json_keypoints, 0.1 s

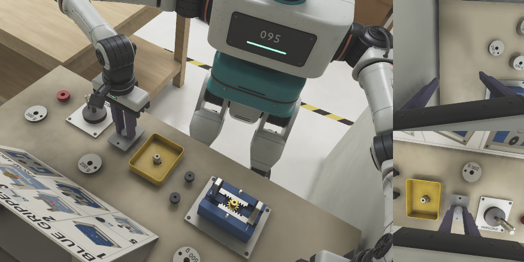R 384 -276 38, 0 0 -100, -19 -98 -1, 25. L 626 241 99, 0 0 -100, 0 -100 0, 128. Camera 811 6 702, -60 -13 -79, -34 93 10
{"right": {"points": [383.9, -276.7, 157.6, 388.7, -253.9, 37.7, 380.2, -298.3, 37.4]}, "left": {"points": [625.8, 241.1, 218.9, 625.7, 167.1, 98.9, 625.6, 315.1, 98.9]}}

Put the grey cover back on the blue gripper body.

{"right": {"points": [386.5, -270.0, 197.7, 390.4, -250.2, 77.8, 383.0, -289.0, 77.6]}, "left": {"points": [625.8, 241.2, 218.9, 625.7, 167.2, 98.9, 625.6, 315.2, 98.9]}}
